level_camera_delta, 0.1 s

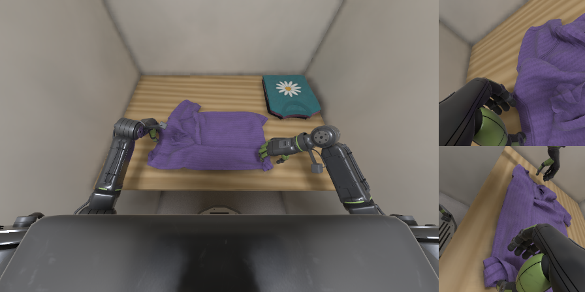R 218 567 258, 1 100 0, -98 0 21, 50, tips 15 15 124, 21 79 125, 4 79 126, -13 80 122, -28 82 109. L -300 585 397, 0 100 1, 17 1 -99, 43, tips 14 -18 124, 21 -76 125, 4 -76 125, -13 -77 121, -28 -78 109. Base. Head 0 60. Camera 646, 0 87 50, 100 0 0

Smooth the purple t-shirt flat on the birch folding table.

R499505494500492500507t500496500i500504500m500504500r500504500l500503500 L503511502500500500501t500500500i500501500m500500500r500500500l500500500 B500500500 E499500
